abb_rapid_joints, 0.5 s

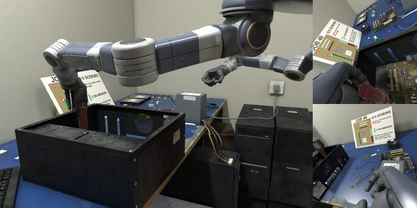R joints 26 66 -57 46 109 -84 -10, 564 -64 215, -59 58 -56, 74 67 -9, 8, tips 18 30 106, 18 64 108, 7 43 74, -10 40 66, -21 40 59. L joints 86 81 -82 57 109 -68 -58, 459 583 184, 3 0 -100, -93 38 -3, 23, tips 15 -29 124, 22 -69 126, 5 -64 125, -13 -59 121, -28 -61 109. Torso joints 668. Base. Camera -421 692 411, 88 -40 -24, -42 -91 -2
T_ROB_R: MoveAbsJ [25.6,66.1,-57.3,45.7,109.3,-83.7,-9.7], vmax, fine, tool0;
T_ROB_R: g_MoveTo 8.0;
T_ROB_R: Set_thumb [17.6,30.4,106.5];
T_ROB_R: Set_index [17.6,63.8,107.9];
T_ROB_R: Set_middle [6.6,43.1,74.4];
T_ROB_R: Set_ring [-9.7,40.1,65.8];
T_ROB_R: Set_little [-21.0,39.6,59.5];
T_ROB_L: MoveAbsJ [86.1,80.5,-81.8,57.1,109.2,-68.3,-57.9], vmax, fine, tool0;
T_ROB_L: g_MoveTo 22.7;
T_ROB_L: Set_thumb [15.3,-28.6,124.4];
T_ROB_L: Set_index [21.9,-68.6,125.9];
T_ROB_L: Set_middle [4.9,-64.0,125.2];
T_ROB_L: Set_ring [-12.9,-59.0,121.4];
T_ROB_L: Set_little [-27.6,-60.8,108.8];
Set_torso [668.4];
Set_base [0.0,0.0,0.0];

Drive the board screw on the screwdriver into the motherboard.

T_ROB_R: MoveAbsJ [25.5,66.1,-57.3,45.7,109.4,-83.7,-9.7], vmax, fine, tool0;
T_ROB_R: g_MoveTo 8.4;
T_ROB_R: Set_thumb [17.6,29.6,106.6];
T_ROB_R: Set_index [17.5,63.7,107.8];
T_ROB_R: Set_middle [6.6,43.2,74.6];
T_ROB_R: Set_ring [-9.7,40.4,64.9];
T_ROB_R: Set_little [-21.7,39.6,58.9];
T_ROB_L: MoveAbsJ [88.4,80.5,-83.1,62.0,105.6,-63.4,-48.7], vmax, fine, tool0;
T_ROB_L: g_MoveTo 7.6;
T_ROB_L: Set_thumb [9.3,-58.5,112.5];
T_ROB_L: Set_index [19.9,-43.1,116.9];
T_ROB_L: Set_middle [4.8,-57.7,122.9];
Set_base [0.1,0.0,0.0];
